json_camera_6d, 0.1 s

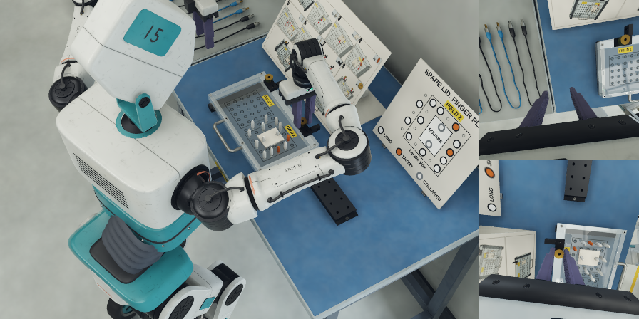R 173 -107 1683, 4 58 81, -91 36 -21, 22. L -103 -364 1822, 4 58 82, 46 71 -53, 56. Base. Camera 1402, -4 -58 -82
{"right": {"position": [0.173, -0.107, 1.683], "rotation": [0.419, 0.731, -0.539, -0.907, 0.361, -0.215], "gripper": 0.022}, "left": {"position": [-0.103, -0.364, 1.822], "rotation": [0.886, -0.396, 0.240, 0.462, 0.714, -0.527], "gripper": 0.056}, "base": [0.000, 0.000, 0.000]}

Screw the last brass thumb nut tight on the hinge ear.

{"right": {"position": [0.173, -0.106, 1.683], "rotation": [-0.048, 0.816, -0.577, -0.998, -0.018, 0.057], "gripper": 0.000}, "left": {"position": [-0.103, -0.364, 1.821], "rotation": [0.886, -0.396, 0.239, 0.461, 0.714, -0.527], "gripper": 0.056}, "base": [0.000, 0.000, 0.000]}
